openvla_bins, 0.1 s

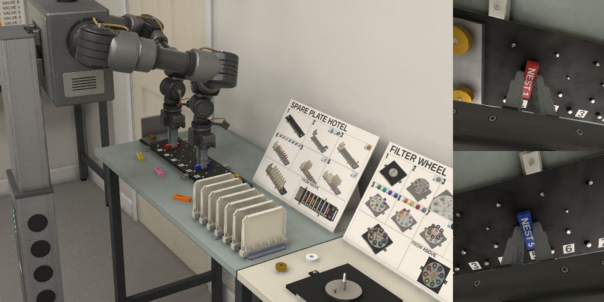R -83 44 2374, 0 93 37, 51 32 -80, 15. L -197 -29 2553, -2 93 36, 51 32 -80, 15. Base. Camera 947, 0 -93 -37

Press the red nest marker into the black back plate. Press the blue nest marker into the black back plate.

128 128 128 128 128 128 83 128 128 128 128 128 128 83 128 128 128
